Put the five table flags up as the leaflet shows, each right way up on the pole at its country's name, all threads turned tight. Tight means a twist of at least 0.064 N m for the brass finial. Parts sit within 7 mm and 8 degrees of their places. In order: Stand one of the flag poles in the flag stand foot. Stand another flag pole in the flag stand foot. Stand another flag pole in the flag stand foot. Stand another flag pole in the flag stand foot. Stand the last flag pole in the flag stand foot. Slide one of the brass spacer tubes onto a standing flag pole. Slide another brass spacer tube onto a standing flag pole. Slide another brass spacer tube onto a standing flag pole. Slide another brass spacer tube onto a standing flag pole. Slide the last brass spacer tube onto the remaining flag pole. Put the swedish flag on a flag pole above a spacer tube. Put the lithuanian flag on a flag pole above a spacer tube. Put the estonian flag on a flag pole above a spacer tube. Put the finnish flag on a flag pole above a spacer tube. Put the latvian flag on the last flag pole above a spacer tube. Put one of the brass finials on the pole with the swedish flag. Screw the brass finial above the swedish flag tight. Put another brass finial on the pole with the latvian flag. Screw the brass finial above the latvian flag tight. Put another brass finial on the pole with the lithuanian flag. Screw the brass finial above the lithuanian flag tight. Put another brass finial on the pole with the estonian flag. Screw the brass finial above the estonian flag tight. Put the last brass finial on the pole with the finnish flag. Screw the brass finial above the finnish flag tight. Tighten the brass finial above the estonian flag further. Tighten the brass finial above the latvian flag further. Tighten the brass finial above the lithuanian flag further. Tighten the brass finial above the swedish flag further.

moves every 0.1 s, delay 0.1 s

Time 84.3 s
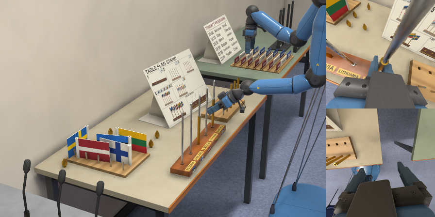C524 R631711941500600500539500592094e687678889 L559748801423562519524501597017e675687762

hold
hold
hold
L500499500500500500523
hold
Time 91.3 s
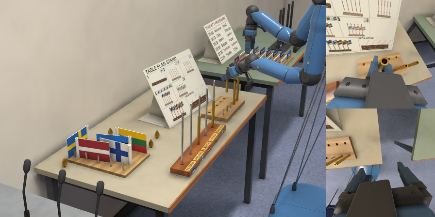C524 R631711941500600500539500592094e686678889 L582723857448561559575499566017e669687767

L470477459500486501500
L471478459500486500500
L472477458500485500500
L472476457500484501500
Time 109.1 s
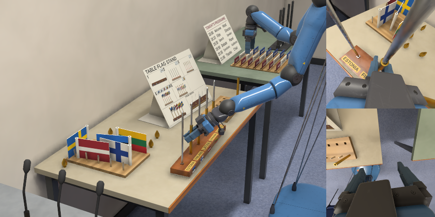C524 R631711941500600500539500592094e687678889 L528749731422562492490500599017e645683755

L500500500500500499500
hold
L500500500500500500523
hold
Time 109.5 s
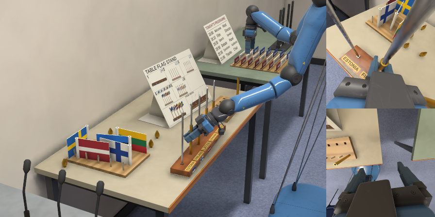C524 R631711941500600500539500592094e687678889 L528749731422562492490500599017e645683755

hold
hold
hold
hold
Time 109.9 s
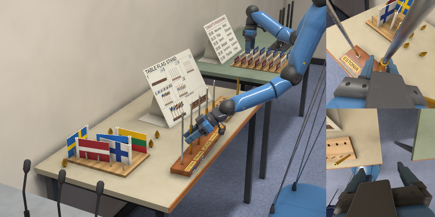C524 R631711941500600500539500592094e687678889 L528749731422562492490500599040e645683755

L506497501
L516493502
L525491502
L528489502
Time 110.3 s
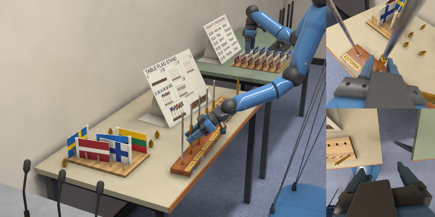C524 R631711941500600500539500592094e686678889 L531748732422562492490500599040e649684756

L529488504500501500500
L531488506500501499500
L531492516501503497500
L530496532503507494500
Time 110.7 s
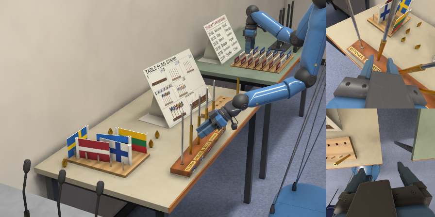C524 R631711941500600500539500592094e687678889 L544743733422563493491500600040e664687760

L528499544504511491500
L525501549504513490500
L522502551504514489500
L521502552505514489500
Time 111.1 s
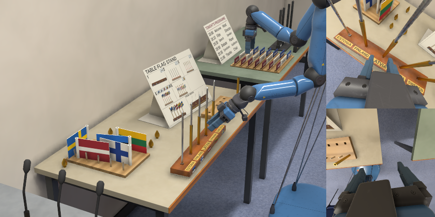C524 R631711941500600500539500592094e686678889 L556742751431572506505496600040e675687763

L521502552505514489500
L521501552505514490500
L521500553504515491500
L522499552504515492500
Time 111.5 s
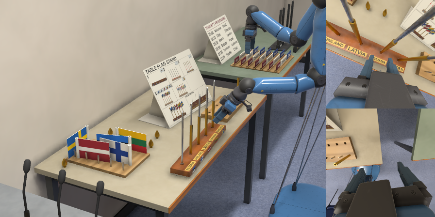C524 R631711941500600500539500592094e686678889 L566743773446581524524487596040e677687763

L522498552505514493500
L522497552505514495500
L520496552504514497500
L519495551503515499500
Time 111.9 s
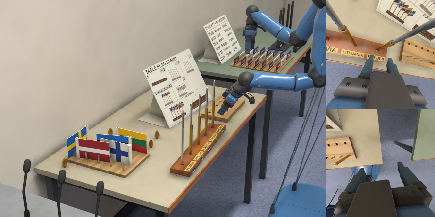C524 R631711941500600500539500592094e686678889 L576742796461583539542478588040e677687762

L517494552504515501500
L515494553504515503500
L515493553504515504500
L515493553504515504500
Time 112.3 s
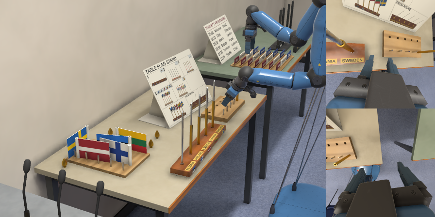C524 R631711941500600500539500592094e686678889 L583740818470581550560475576040e676687762

L515493553504514504500
L515492553505514505500
L516492552505513505500
L516491552505512505500
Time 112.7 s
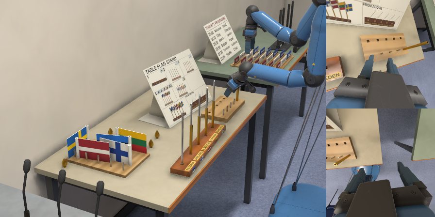C524 R631711941500600500539500592094e686678889 L590737841476576560576476560040e672687764

L516491552505512506500
L516491552505511506500
L517491552505510506500
L517490552505510507500
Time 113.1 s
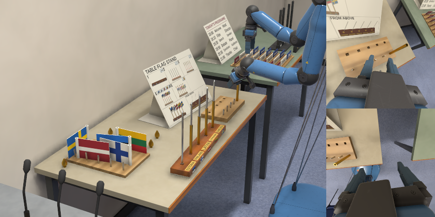C524 R631711941500600500539500592094e686678889 L597733864481570569587480544040e667687769

L517491551505510508500
L516493551504510509500
L513495546502509511500
L509499537501508511500
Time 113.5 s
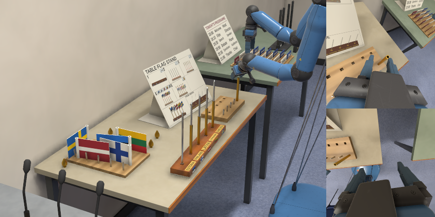C524 R631711941500600500539500592094e686678889 L604730886484564575595488530040e662685778

L506501524500505508500
L503500510500502504500
hold
hold
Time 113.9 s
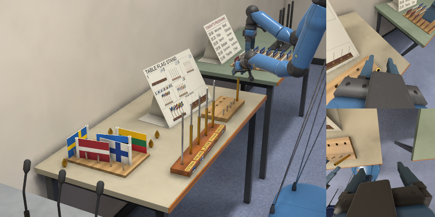C524 R631711941500600500539500592094e687678889 L607730897483562577598500522040e660684785

hold
L499512500
L500525500
L500530500
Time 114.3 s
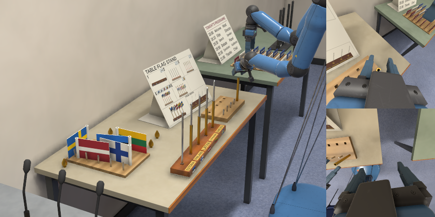C524 R631711941500600500539500592094e687678889 L607732897483561577598500522040e659683785

L500531500
L500530500
L501528499
L500521500
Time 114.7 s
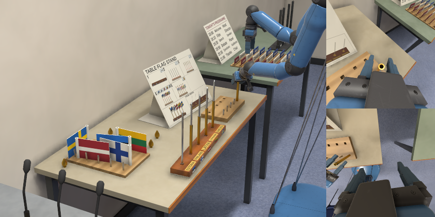C524 R631711941500600500539500592094e687678889 L607745897483561577598500522040e657682788

L500515500
L500508500
hold
hold
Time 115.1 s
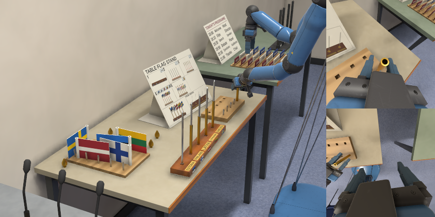C524 R631711941500600500539500592094e687678889 L607753897483561577598500522040e655681791

L501500499500500500460
hold
hold
hold
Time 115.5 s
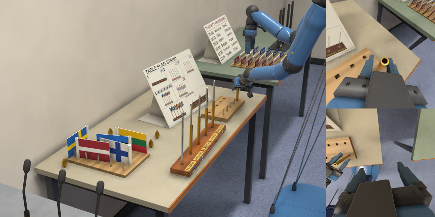C524 R631711941500600500539500592094e687678889 L607753897483561577598500522040e656681791

hold
hold
hold
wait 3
L500488500
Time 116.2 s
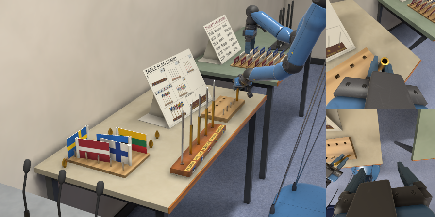C524 R631711941500600500539500592094e686678889 L607753897483561577598500522017e656681791

L500476500
L500472500
L500471499
L498470497
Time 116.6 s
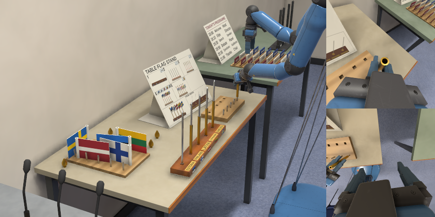C524 R631711941500600500539500592094e686678889 L607745897483562577598500522017e658682788

L494470493500499500500
L485473481500496500500
L476477468500494500500
L471481460500493500500
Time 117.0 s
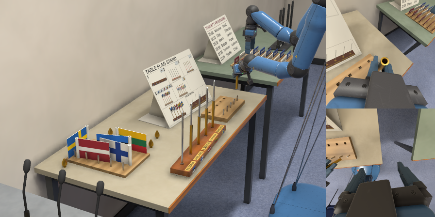C524 R631711941500600500539500592094e686678889 L604732893481562576597500525017e660684782

L469483457500492500500
L469485457500491500500
L469486457500491500500
L469486457499491500500
